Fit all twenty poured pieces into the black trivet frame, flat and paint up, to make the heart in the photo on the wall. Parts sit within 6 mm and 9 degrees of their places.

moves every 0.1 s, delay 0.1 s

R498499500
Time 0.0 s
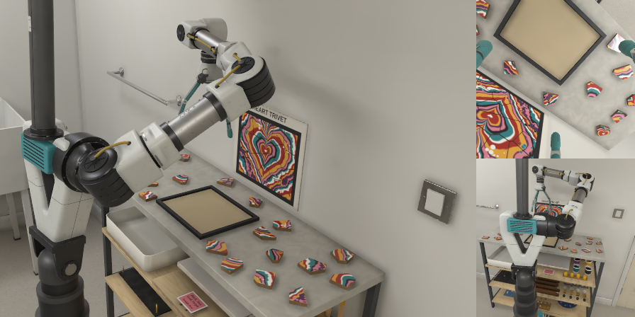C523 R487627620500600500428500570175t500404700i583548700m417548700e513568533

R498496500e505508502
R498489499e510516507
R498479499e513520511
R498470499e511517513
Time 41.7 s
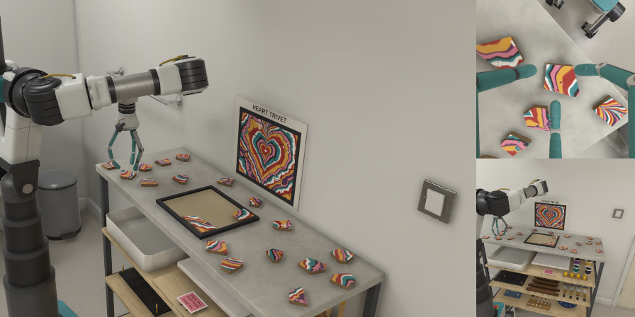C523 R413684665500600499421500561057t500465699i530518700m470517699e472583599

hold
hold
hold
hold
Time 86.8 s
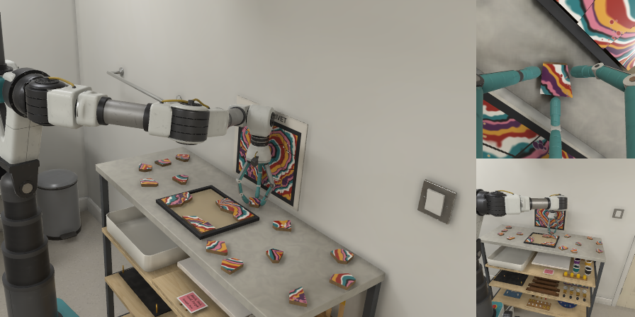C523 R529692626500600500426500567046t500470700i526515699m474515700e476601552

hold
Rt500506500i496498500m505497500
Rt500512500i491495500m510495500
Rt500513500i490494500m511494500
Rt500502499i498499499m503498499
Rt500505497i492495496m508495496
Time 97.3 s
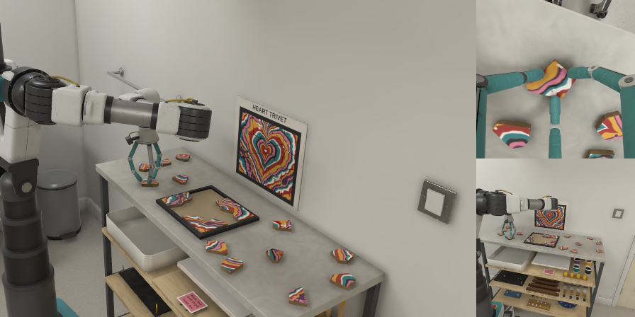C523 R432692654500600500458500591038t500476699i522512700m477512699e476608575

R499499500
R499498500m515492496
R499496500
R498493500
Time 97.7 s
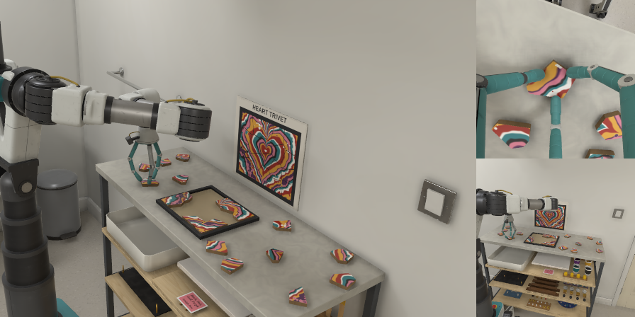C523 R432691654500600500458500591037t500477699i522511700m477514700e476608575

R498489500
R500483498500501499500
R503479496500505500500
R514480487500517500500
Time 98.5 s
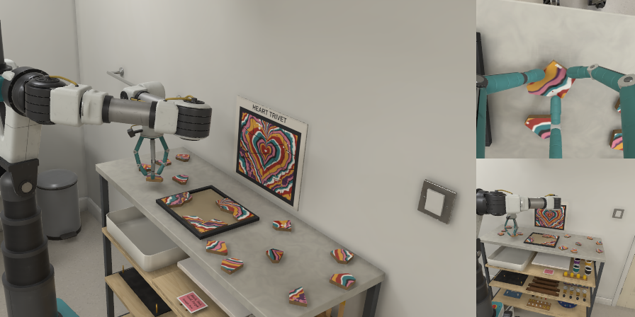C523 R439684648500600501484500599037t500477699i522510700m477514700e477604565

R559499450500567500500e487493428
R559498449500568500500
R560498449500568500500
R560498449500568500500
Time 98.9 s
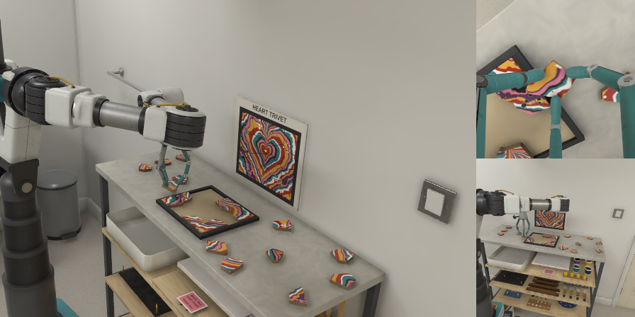C523 R458684633500600501552499585037t500477699i522510700m477514700e473602543

R560499449499568499500
R560498449499568499500
R559498449499568499500
R559499448500568499500
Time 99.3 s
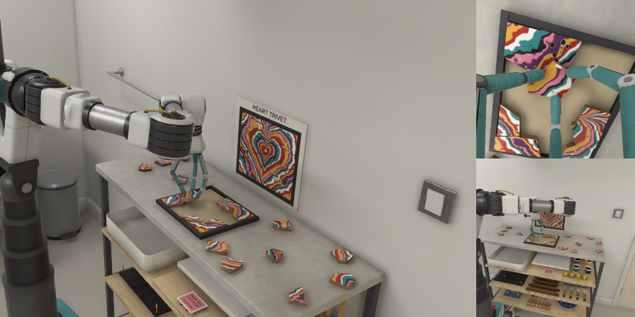C523 R477684617500600500596500527037t500477699i522510700m477514700e467601526

R559500449500568499500
R556502451500565499500
R551503456500559499500
R538502467500544499500
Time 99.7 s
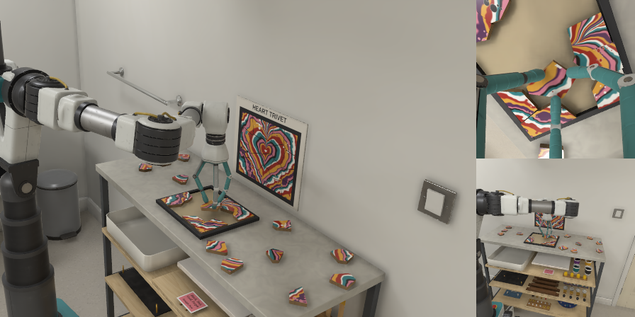C523 R496684601500600500589500455037t500477699i522510700m477514700e461600516

R525502478500529499500
R512501488500515499500
R504500495500507499500
hold
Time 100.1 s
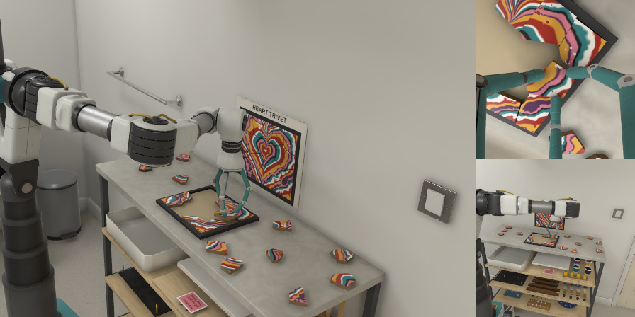C523 R506685592500600500565500424037t500477699i522510700m477514700e459600513

R499498500
R499498500500500500500
hold
hold
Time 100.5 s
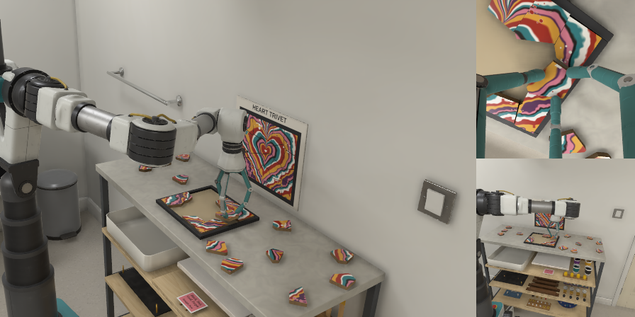C523 R507685591501600500563500422037t500477699i522510700m477514700e459600513

R498498501
R498498501500502500500
R498499502500504501500
R498499502500505501500
R499500501500505501500
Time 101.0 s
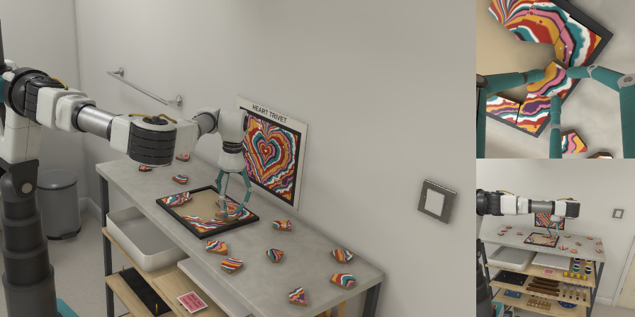C523 R507685592500600500561500421037t500477699i522510700m477514700e459600513

R499501501
R499502500500502501500
R498503500
R498504500
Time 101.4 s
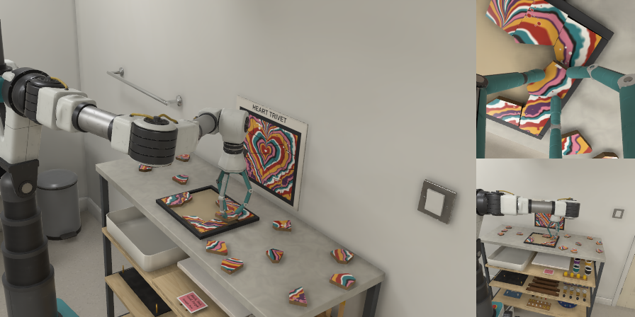C523 R507686592499600500558501419037t500477699i522510700m477514700e460600514

R498505500
R499505500
R500504499
R501503498
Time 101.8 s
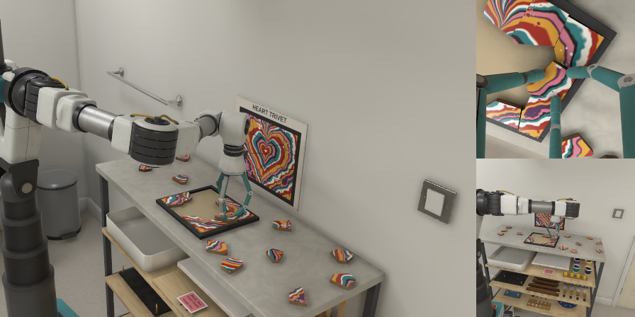C523 R507688592499600500558501418037t500477699i522510700m477514700e460600514

hold
R500500499
hold
hold
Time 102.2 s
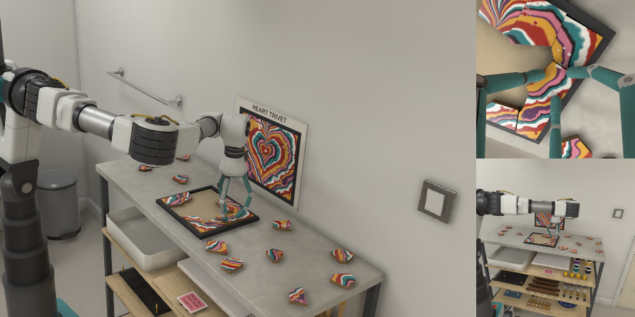C523 R507689591499600500558501418037t500477699i522510700m477514700e460600514

hold
Rt500508498i487495496m513492496
Rt500501500i494499498m506496498
Rt500493500i503504499m498501499
Rt500491501i506506500m496503500
Rt500491501i507506501m495504500
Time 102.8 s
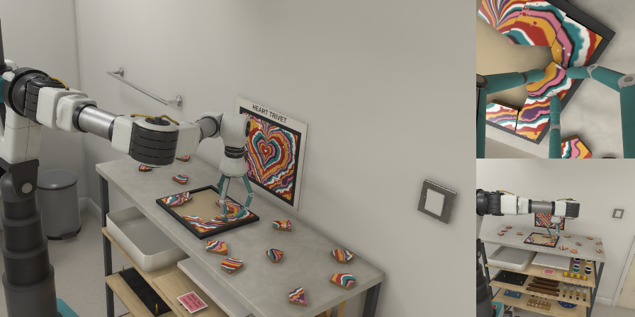C523 R507689591499600500558501418038t500476699i522511699m476513699e460600514

Rt500497501i504503501
Rm499500500
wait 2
R499497500
R497494502500499499500
R494490507500496499500
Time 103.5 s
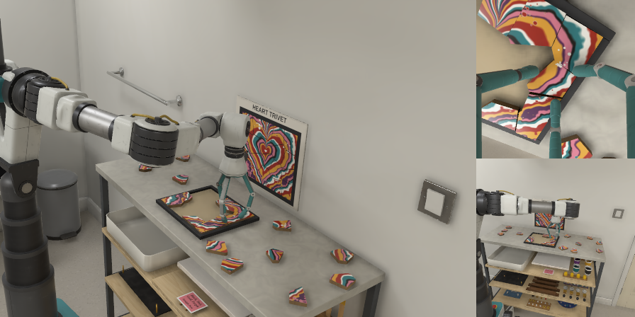C523 R507689591499600500558501419052t500468700i528517700m472516699e460600514

R487489519500488500500e506497507
R476490536500476500500
R466493553500464500500
R457495567500455499500
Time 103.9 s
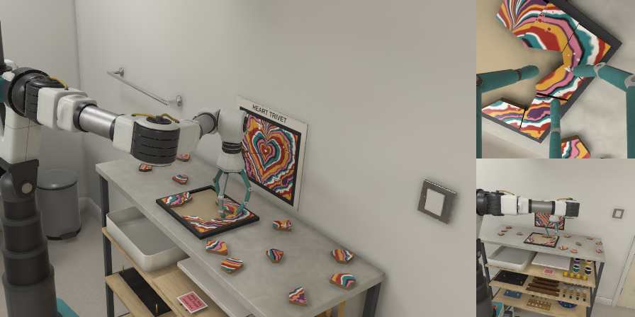C523 R505686596499600500566501425052t500468700i528517700m472516699e461600516

R453497574500451499500
R450498577500449500500e525505555
R450499578500448500500e524504561
R450499578501447500500e521503564
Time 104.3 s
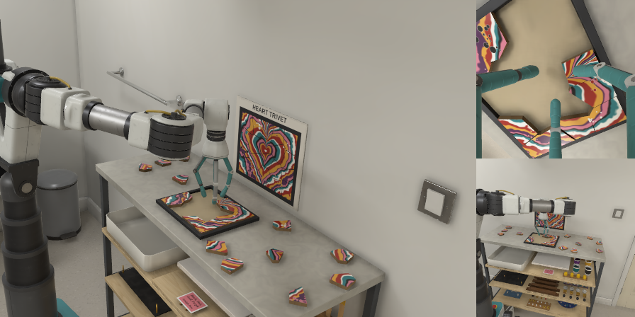C523 R491686618500600500594500466052t500468700i528517700m472516699e469602530

R449499578501447500500e518503569
R449498578501447500500
R450499575500449500500
R453499571500452500500
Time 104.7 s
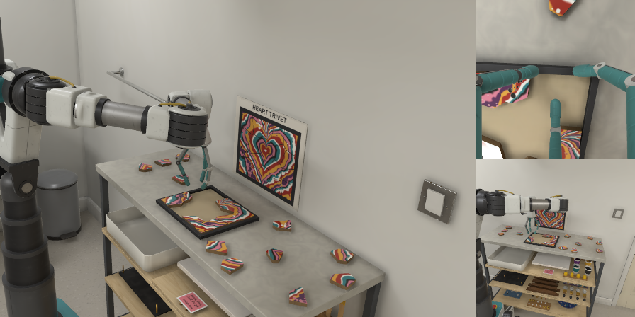C523 R476686643500600500597500524052t500468700i528517700m472516699e475602552

R461499559500460500500
R472499542501471500500
R483499524501483500500
hold
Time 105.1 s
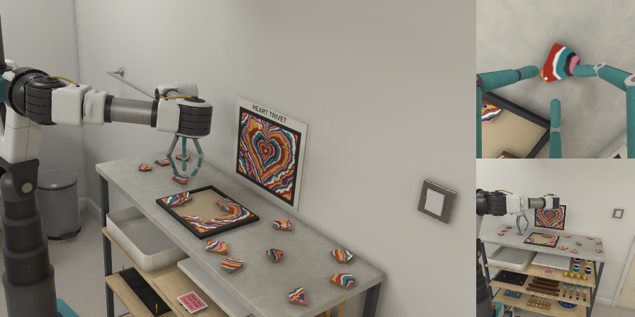C523 R464686663500600499576500565052t500468700i528517700m472516699e477604573

hold
hold
hold
R498501500
R497504500500499500500
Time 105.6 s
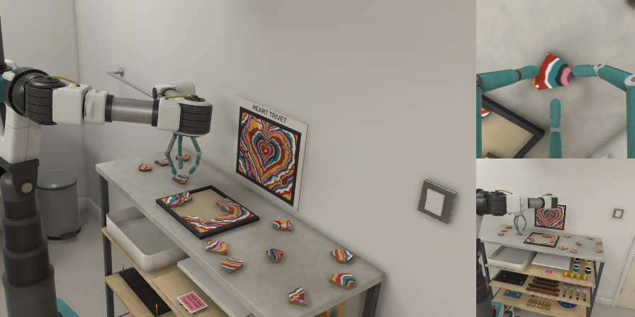C523 R462686666500600500571500570052t500468700i528517700m472516699e477604575

R497508499
R497511499
R497512499
R498511500e500502498
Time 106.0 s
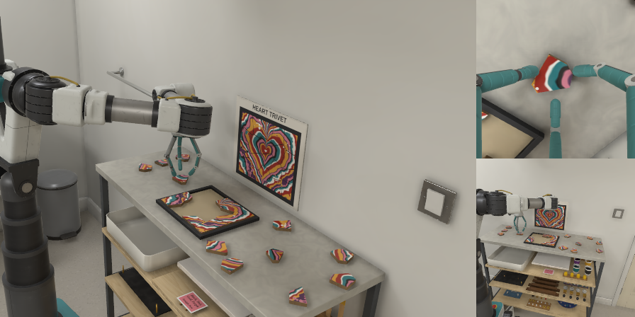C523 R462688666500600500571500571052t500468700i528517700m472516699e477605576

R498509500
hold
R498503500
hold
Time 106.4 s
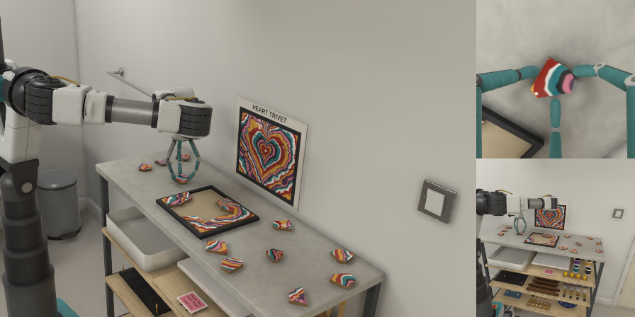C523 R462691666500600500571500571052t500468700i528517700m472516699e476606576

hold
hold
hold
Rt500507500i495497500m505497500
Rt500512500i490494500m510495500
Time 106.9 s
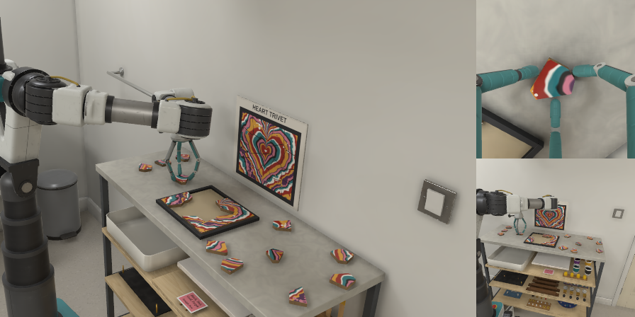C523 R461692666500600500571500571049t500470700i527516700m473515699e476606576

Rt500513500i489493500m510494500
Rt500503499i497498499m503499499
Rt500506497i492495496m507495497
Rt500510497i488493496m511493497
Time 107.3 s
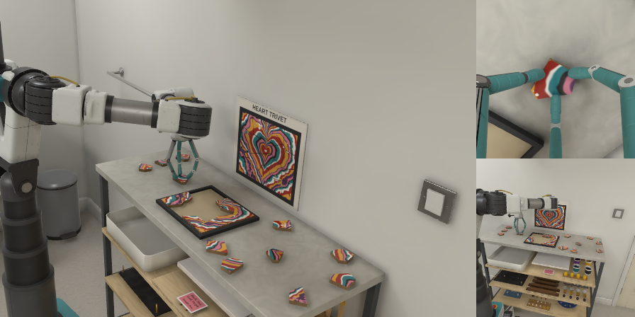C523 R461691666500600500571500571036t500477700i522513700m478513699e476606576

R499500500t500510498i487493497m513493497
R498499500t500511498i486492497m514492497
R499498500t500511497i486492496m514492496
R499497500
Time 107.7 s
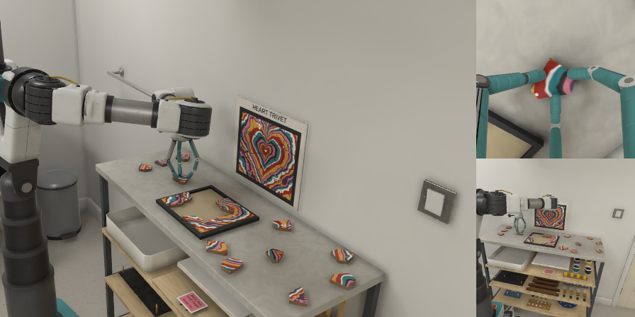C523 R461691666500600500571500571035t500478699i521512700m478512700e476606576

R499495499
R498492500
R499486499
R500479498500499500500
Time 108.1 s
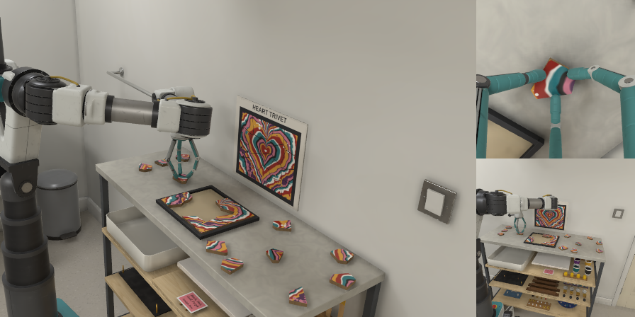C523 R461690665500600500571500571035t500478699i521512700m478513700e476606576

R506477489500494500500
R514481475500487500500
R523489459500479500500
R532494445500472500500
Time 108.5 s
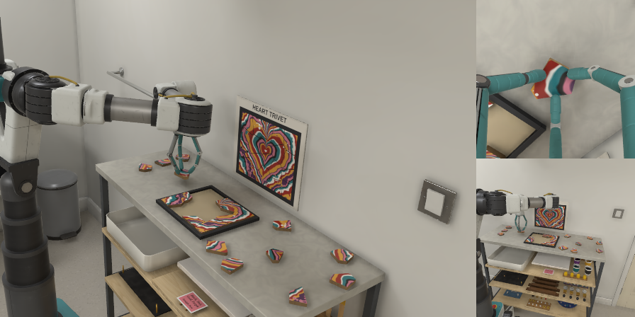C523 R464684661500600500565500576035t500478699i521512700m478513700e477603572

R537497436500467500500e495493434
R540498432500465500500e491492431
R541499430499464500500
R541498430499463499500
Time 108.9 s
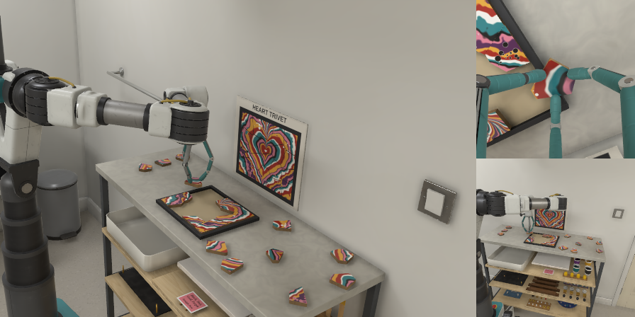C523 R476684642500600501535499594034t500479699i521512700m478513700e476601553

R541499429499463499500
R541499430499463499500
R539501432499464500500
R537503436499466500500
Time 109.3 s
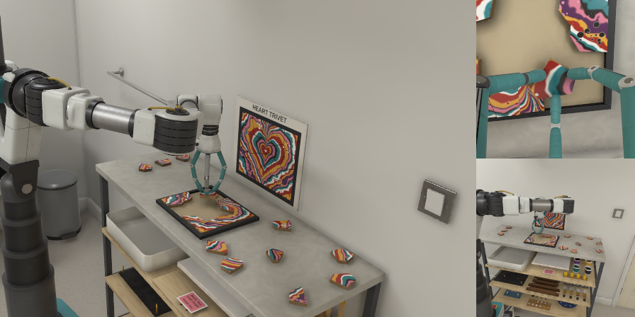C523 R489684620500600500496500600034t500479699i521512700m478513700e470600532

R531504446499472500500
R522503461500480499500
R512501477500488499500
hold
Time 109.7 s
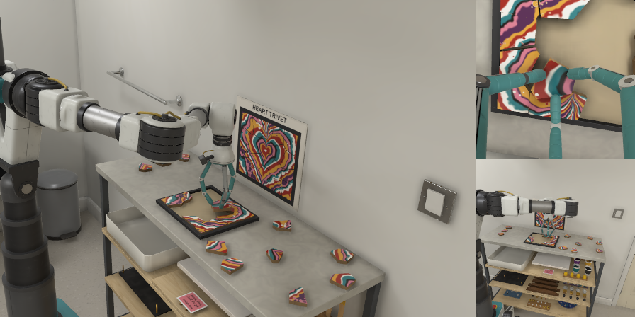C523 R499685603500600500467500594034t500479699i521512700m478513700e463600520

hold
hold
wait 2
R498499500500499500500
R497500500500498500500
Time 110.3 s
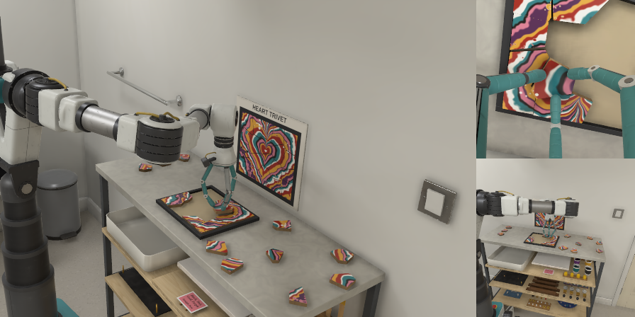C523 R500685601500600500464500593034t500479699i521512700m478513700e462600518

R497502500
R497503500
R498504500
R499504500
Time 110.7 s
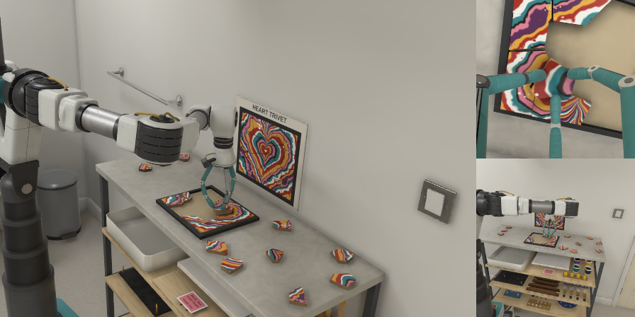C523 R499686601500600500462500593034t500479699i521512700m478513700e462600518

R499504500
R499504500501500500500e500497500
R500504500
R502503500
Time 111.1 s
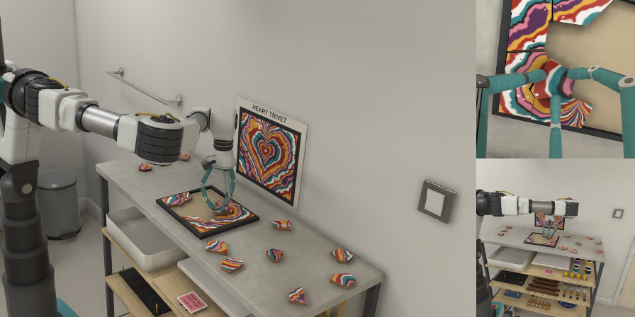C523 R499688601500600500462500593034t500479699i521512700m478513700e462600518

R502502500
hold
hold
hold
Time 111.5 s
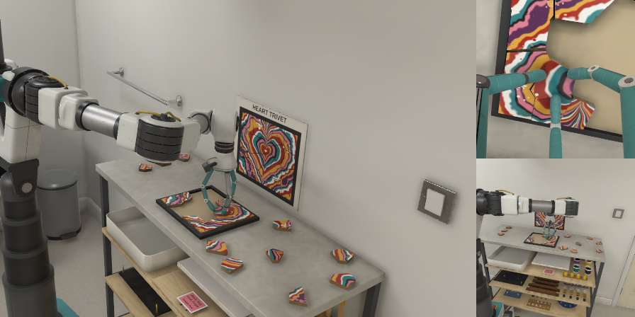C523 R500689601500600501462499593034t500479699i521512700m478513700e462600518

hold
Rt500506498i491494497m510494497
Rt500498500i499499499m502499499
Rt500492500i504502500m496502500
Rt500491500i505504500m495503500
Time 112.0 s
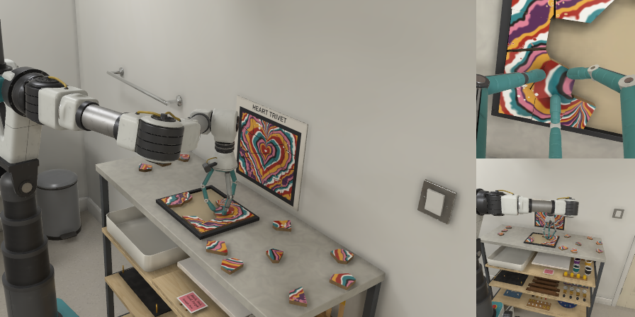C523 R500689601500600501462499593035t500477699i521512699m479512699e462600518

hold
Rt500498500i502501500
hold
Rt500501500
R498497500
R499495499
R501491496
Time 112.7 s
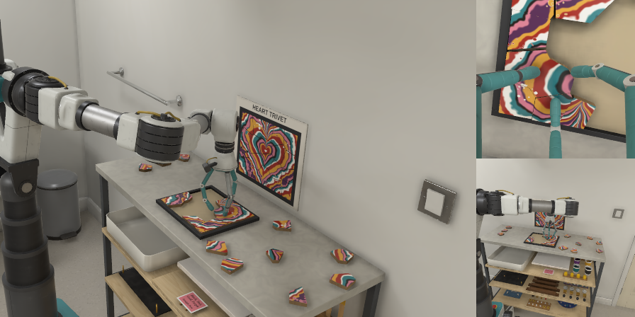C523 R500689601500600501462499593048t500470699i526515699m474515699e462600518

R504489489500501500500
R513489472499503500500
R522491455499505500500
R531494438500506500500
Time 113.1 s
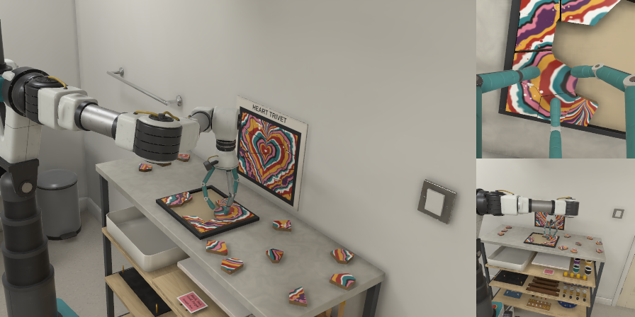C523 R502687598500600501463499593047t500470699i526515699m474515699e461599516

R535496429500507500500
R538497423500507500500
R539498421499508500500
R540498421499508499500
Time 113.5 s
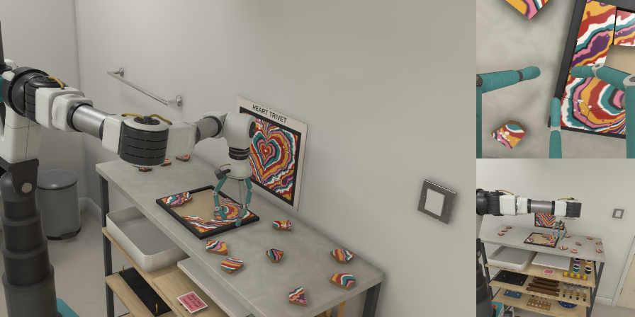C523 R513685578500600501470499595047t500470699i526515699m474515699e454598507

R540498421499508499500
R540498421499508499500
R539497421499508499500e496502496
R540498421499508499500e501503501
